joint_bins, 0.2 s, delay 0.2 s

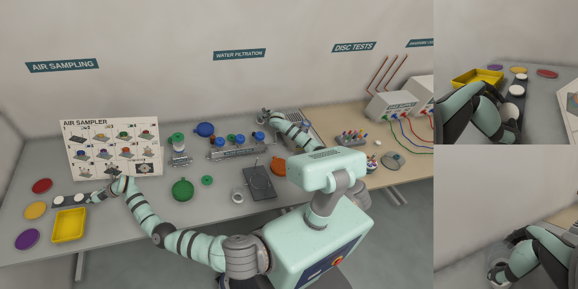R joints 61 42 -31 64 34 -71 133, 758 -346 65, 66 26 -71, 37 -93 0, 53, tips 13 8 105, 18 73 106, 3 73 105. L joints 50 45 -4 46 12 -80 149, 638 645 19, 64 31 -71, 43 -90 -1, 22, tips 14 -15 91, 14 -62 92, 5 -37 55. Torso joints 208. Base. Camera -49 428 996, 57 -33 -75, -44 -89 6

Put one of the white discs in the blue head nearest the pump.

129 129 130 132 131 123 128 121 128 128 128 128 128 128 128 128 128 126 129 131 135 131 123 125 25 128 128 128 128 128 128 128 128 128 128 128 128 128
